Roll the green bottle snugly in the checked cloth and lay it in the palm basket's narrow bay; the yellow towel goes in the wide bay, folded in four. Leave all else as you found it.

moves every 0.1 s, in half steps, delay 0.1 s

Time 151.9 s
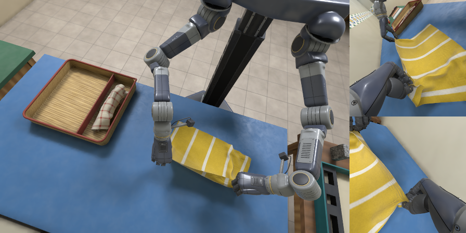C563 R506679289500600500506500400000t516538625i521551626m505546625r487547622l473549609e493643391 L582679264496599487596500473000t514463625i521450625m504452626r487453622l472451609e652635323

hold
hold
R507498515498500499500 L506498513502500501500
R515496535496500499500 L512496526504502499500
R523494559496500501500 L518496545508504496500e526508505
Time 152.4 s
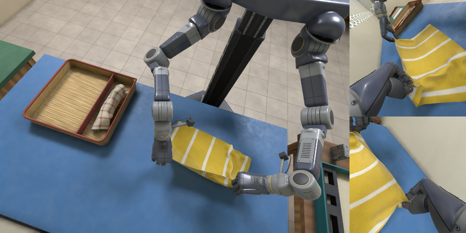C563 R507679290500600500506500400000t516538625i521551626m505546625r487547622l473549609e493644392 L582679265496599488596501473000t514463625i521450625m504452626r487453622l472451609e653636323

R531492579494500500500 L525496560510506495500e535512509
R537496590492500499500e497542578 L528500568512506496500e536520513
R539504593492500499500e506546583 L528506570512506496500
R537520590492502499500e522554587 L528518570510508497500
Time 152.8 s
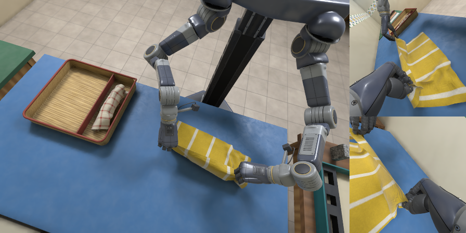C563 R513678306500600494506494400000t516538625i521551626m505546625r487547622l473549609e491652407 L587679277498600495595500469000t514463625i521450625m504452626r487453622l472451609e661639325

R535534590492502499500 L527530567505506498500
R535542585492502499500 L525540565503506499500
R533546580490502498500e574560599 L523544559502506501500
R527546565492502499500e574544589 L519544547
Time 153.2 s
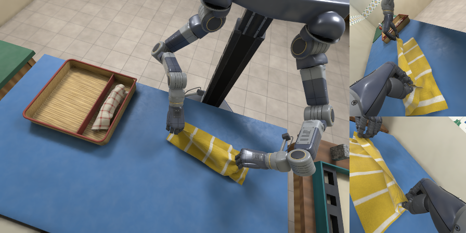C563 R521684325501599487504487401000t516538625i521551626m505546625r487547622l473549609e500666428 L593685292500600499594500465000t514463625i521450625m504452626r487453622l472451609e670648332

R521544548494502500500e562526569 L515542535500502500500
R513542528496502501500 L508542524
R507538515496500499500 L505538515
R503528510498500499500e501494522 L504526508
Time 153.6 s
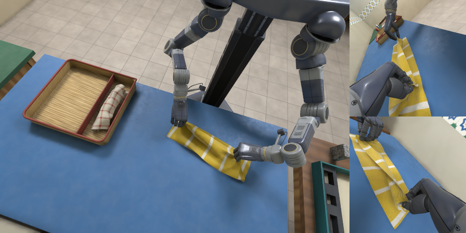C563 R526694336501598480503480402000t516538625i521551626m505546625r487547622l473549609e515673445 L596695301500600500593500463000t514463625i521450625m504452626r487453622l472451609e674656340

R500518506e491492512 L502516505
R501508504500500500500e492494505 L501508503
hold
hold
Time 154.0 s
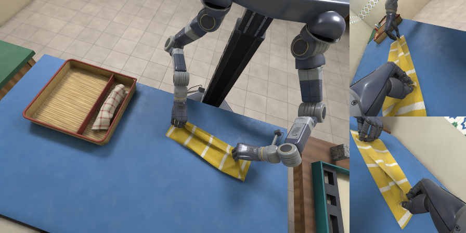C563 R526698337501598479503479402000t516538625i521551626m505546625r487547622l473549609e514671448 L596699302500600500593500463000t514463625i521450625m504452626r487453622l472451609e674657341

hold
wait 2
R501500504498498499500
R499500508494494500500e475480516 L501500503500502500500
R499498515491490501500e454460526 L503502503
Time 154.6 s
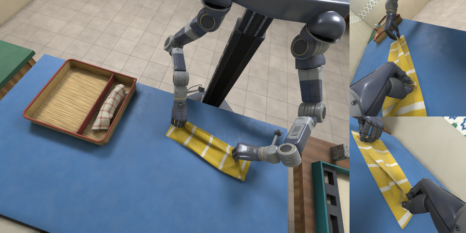C563 R526698337502598478504478403000t516538625i521551626m505546625r487547622l473549609e514671449 L596699302500600500593500463000t514463625i521450625m504452626r487453622l472451609e674657341

R500498517489488500500e449450528 L505502504
R501498515492490499500e458456523
R500500511494492498500e468466512 L503502503
Re483482506
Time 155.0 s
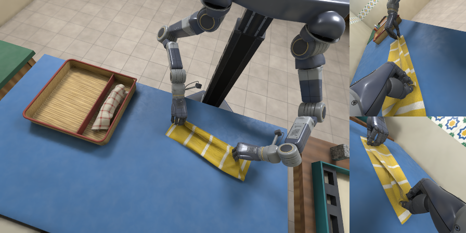C563 R526698340503596472512472405000t516538625i521551626m505546625r487547622l473549609e504662455 L597699302500600500592500462000t514463625i521450625m504452626r487453622l472451609e674658342

hold
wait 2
L506502500
Rt500512495i500495498m500502499r499505500l498505500 L509502499t502491496i500500499m500498499r499493501l498494501
Rt499499498i501510501m499512500r500511500l498514501 L509502499t501508499i500484501m500482501r499483502l498481502
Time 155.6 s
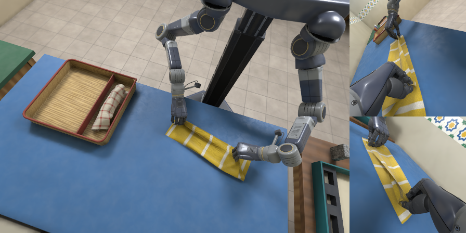C563 R526698340504596471512471405000t516538625i521551626m505546625r487547622l473549609e502660455 L597699302500600500592500462000t514463625i521450625m504452626r487453622l472451609e674658342

Rt498488500i500516500m499524503r499520500l499520500 L510502497t501521500i500473501m500470502r499475501l499473501
R501498503t498485500i500517499m500519501r500514500 L507500498t500524501i499478500m500476500r500475500l502475499
Rm500511499r501509500 L507502498i499479498m501482498r502486498
Rt500495500i500504500r501505500l501504500 L507502498t500506500i500486498m501486498r501492498l502494498
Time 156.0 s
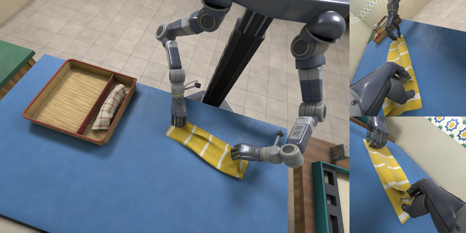C563 R526698340504596471513471405022t515529625i521565626m504567627r487564622l471567610e502659456 L599699301500600500592500462037t515480624i521428626m504428626r486428623l471424611e675658342

Rl501503500 L507500498i500489498r501497499
R501498503501496503500 L506500500m500494500
R502498507503492503500r500501500 L506498500i500499500
R505498515508486503500 L507498498t500494500i500503502r500501500
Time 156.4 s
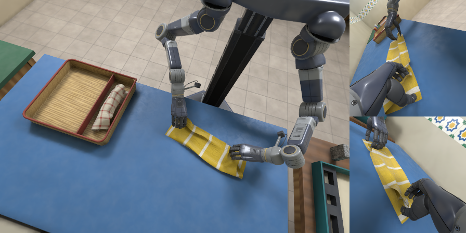C563 R526698340504596472514472405031t515524624i521569626m504570625r488569622l472572609e501659455 L600700301500600500593500462057t515486624i521413623m505415624r488420622l473419609e675658342

R506496519512480502500 L507498498t500488499i500508502m500502501l500501500
R505496521514478503500 L507500498t501484498i500510501m500505501
R505496521514478503500 L507500498t501487498i500509500
R506496517511482504500 Lt500494499m500505500r500503500l500503500
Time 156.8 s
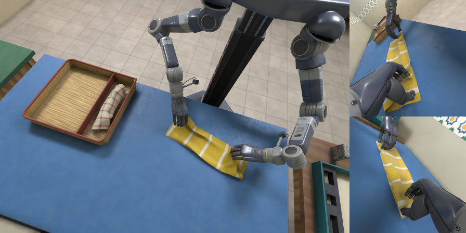C563 R527698344505598480527480406031t515524625i521569626m504570625r488570622l472572609e491649452 L601700300500600500592500462042t516475624i521419625m505416625r488421622l473419609e676658343

R505496510508488503500 Lt499499500i500504500m499504500r500505500l500505500
R502496505 Lt499517502i501497500m499501500r500498500l500498500
R501498503500498500500 Li501496500
Li501495500
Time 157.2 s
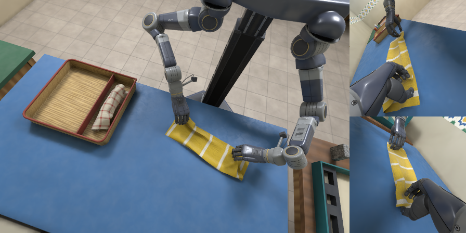C563 R528697347505599487537486408031t515524625i521569626m504570625r488570622l472572609e486642449 L602700300500600500593500462036t515473623i521424625m504421625r488424622l472422609e676657343

Lr500499500
hold
Rt500497500i500503500m500503501r500503500l500503500 Li500498500
R501492503504496501500t500489500i500511500m500511501r500511500l500511500 L501494503i499499500m501500501
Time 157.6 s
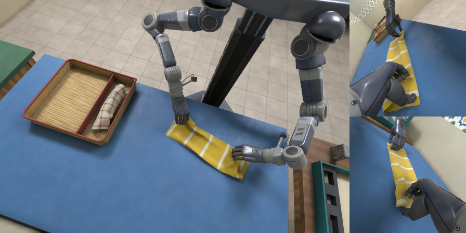C563 R528697347505599487537486408031t515524625i521569626m504570625r488570622l472572609e486642449 L602700300500600500593500462051t515485625i522420625m504420625r488420622l472418609e676657343

R501482504506492502500t500482500i500518500m500517500r500517500l501516500 L501486503
R500468506509486505500m500515500 L502474501i500501500e504486489
R501456504512478507500m500508499r500509500 L503462499e505480485
R501452496514474507500l499502499 L507454492500498500500m499500499e505480485
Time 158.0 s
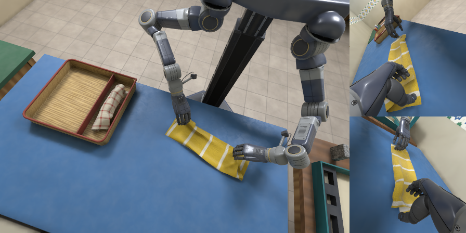C563 R528692348503600493545492411065t515507625i521587626m504587626r488586622l473589609e482637446 L602696300500600500592500462051t515486625i521419625m505420626r488420622l472418609e677656342

R502452482511472506500 L511452483500494500500i500501500e505480485
R504458461508470503500 L520450469500488500500e506476483
R503466444504468501500 L527448456500484500500e507470481
R505470434500468500500 L532446448500482500500e508466479
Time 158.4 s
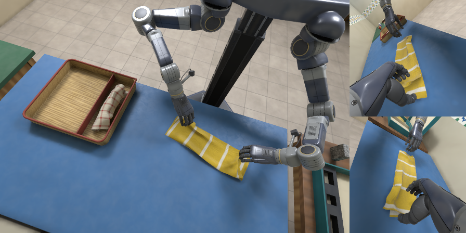C563 R528682342500600500564500423068t515506624i521588626m504588625r488589622l473587610e477626432 L605685294500600500595500468050t515486625i521420625m504420625r488420622l472418609e678651339

R504470431500468500500 L532446446500480500500
R505472434500470500500 L532448448500480500500
R506474438500472500500 L530452453500482500500
R504480453500478500500e513488435 L523464466500486500500
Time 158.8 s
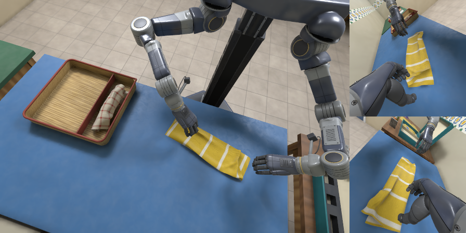C563 R529676326500600501581501441068t515506624i521588626m504588625r488589622l473587610e477625413 L612673282500600500599500483050t515486625i521420625m504420625r488420622l472418609e680644334

R502486471498484499500 L515476478500490500500
R500492487 L508486490
L503494499
R499500502
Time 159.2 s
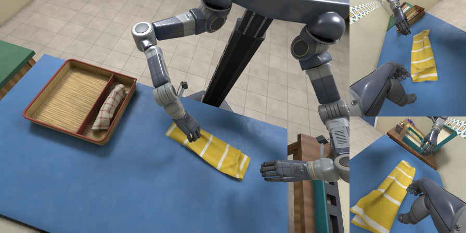C563 R529674320500600500586500450068t515506624i521588626m504588625r488589622l473587610e479623403 L615669278500600500599500489050t515486625i521420625m504420625r488420622l472418609e680640332

hold
hold
hold
R513506498
R528514493
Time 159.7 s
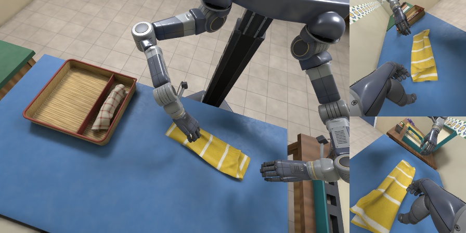C563 R529674320500600500586500449068t515506624i521588626m504588625r488589622l473587610e480623403 L615669277500600500599500489050t515486625i521420625m504420625r488420622l472418609e680640332

R549526488
R564536483e520512458
R576542479e524510451
R578544477
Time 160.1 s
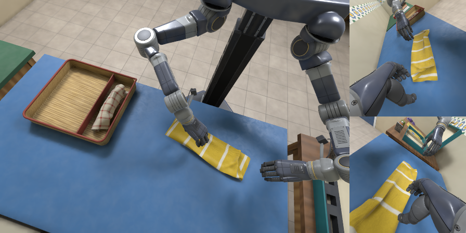C563 R541681317500600501586500449068t515506624i521588626m504588625r488589622l473587610e482626397 L615669277500600500599500489050t515486625i521420625m504420625r488420622l472418609e680640332

R574544478
R566544482
R547542487
R527540495
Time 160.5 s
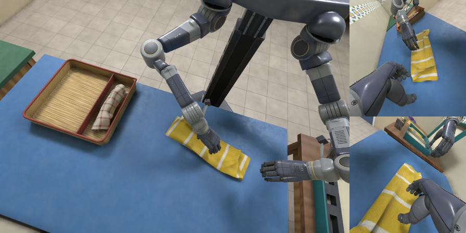C563 R557691312500600501586500449068t515506624i521588626m504588625r488589622l473587610e489630387 L615669277500600500599500489050t515486625i521420625m504420625r488420622l472418609e680640332

R511538500e512514491
R502534501e508512496
R499526502
R501516503
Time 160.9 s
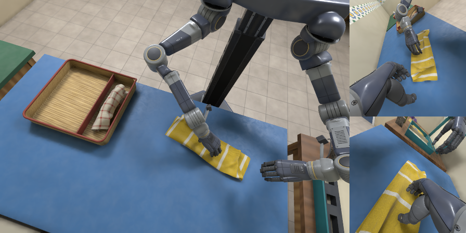C563 R559700311500600500586500449068t515506624i521588626m504588625r488589622l473587610e492634385 L615669277500600500599500489050t515486625i521420625m504420625r488420622l472418609e680640332

R501506503499498502500
hold
Rt501500500
Ri500502499m501501501
Rt500504500i500498500m500496501r500497500l500500499
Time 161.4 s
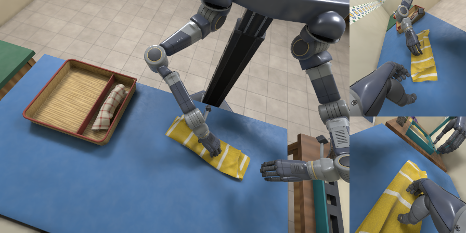C563 R559700311500600500587500450068t515505624i521587626m504588625r488589622l473587610e493635385 L615669278500600500599500489050t515486625i521420625m504420625r488420622l472418609e680640332

R499506504t500505500i500496500m500495501r500496500l500499499
Ri500495500m500495500l499500499
R496508505t500505500i500496500m500495500r500496500l499502499
Rt500505500i500495500m500495500r500495500l499503498
R497510503i500495500m500495500l499503498
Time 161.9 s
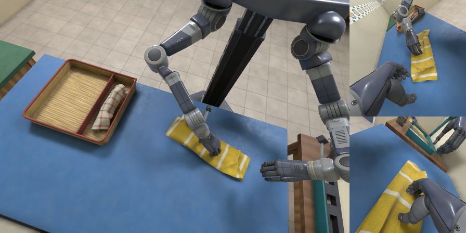C563 R560700311500600499587500450062t515507624i521584625m504584625r488585622l473582611e493635385 L615669278500600500599500489050t515486625i521420625m504420625r488420622l472418609e680640332

Rt500505500i500495500m500495500r500495500l499508498
Rt500505500i500495500m500495500r500495500
Rt500506500i500495500m500495500r500495500
Ri500495500r500494499
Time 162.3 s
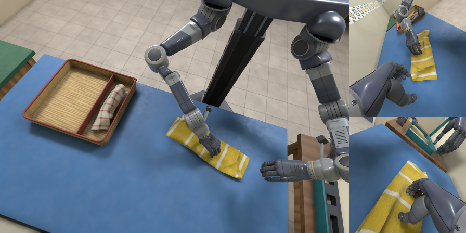C563 R560700311500600499587500450056t515509624i521580625m504580625r488578622l473588610e493635385 L615669278500600500599500489050t515486625i521420625m504420625r488420622l472418609e680640332

R496510505t500506500i500495500m500495500r500494499
Ri500495500r500495500
Rt500501500i500495500m500495500r500496500
Ri500495500m500495500r500496500
